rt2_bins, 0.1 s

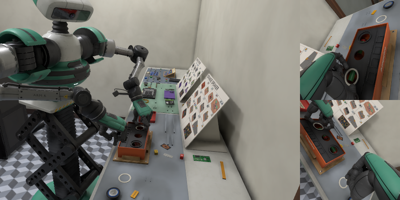R 406 -206 929, 0 0 -100, 76 64 0, 0, tips 21 44 81, 17 47 124, 6 43 74, -10 40 66, -23 39 60. L 406 52 856, 0 0 -100, -86 51 0, 29, tips 15 -17 108, 16 -78 108, 7 -45 64, -10 -42 57, -22 -41 52. Base. Camera 704 -752 1347, -28 88 -37, 94 33 5

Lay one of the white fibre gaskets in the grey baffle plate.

0 128 128 128 128 128 128 255 128 128 128 128 128 128 128 128 128 128 128 128 128 128 128 128 128 133 128 128 128 168 129 129 129 128 128 128 128 128 128 128 128 128 128 128 128 128 128 128
